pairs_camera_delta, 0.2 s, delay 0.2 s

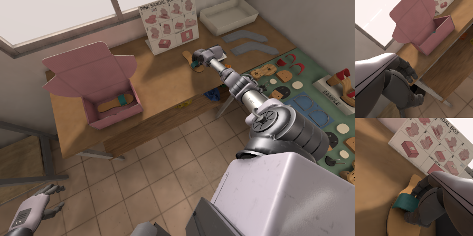R 138 -411 955, -8 25 97, -52 -84 17, 30, tips 15 22 125, 22 68 126, 5 66 126, -13 70 122, -32 64 109. L -455 310 497, -10 25 96, 26 94 -22, 36, tips 15 -21 124, 23 -73 125, 5 -73 125, -13 -73 122, -34 -73 110. Base. Camera 1591, 0 -36 -93

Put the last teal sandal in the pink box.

R: position x=+0 y=+0 z=+0 grip=-22 thumb thumb_x=+2 thumb_y=+19 thumb_z=-5 index index_x=-1 index_y=-10 index_z=-3 middle middle_x=+0 middle_y=-4 middle_z=-2 ring ring_x=+0 ring_y=-2 ring_z=-1 little little_x=+1 little_y=-3 little_z=+0 | L: position x=+0 y=+0 z=+0 grip=-1 thumb thumb_x=+0 thumb_y=-1 thumb_z=+0 index index_x=+0 index_y=+1 index_z=+0 middle middle_x=+0 middle_y=+0 middle_z=+0 ring ring_x=+0 ring_y=+0 ring_z=+0 little little_x=+0 little_y=+0 little_z=+0
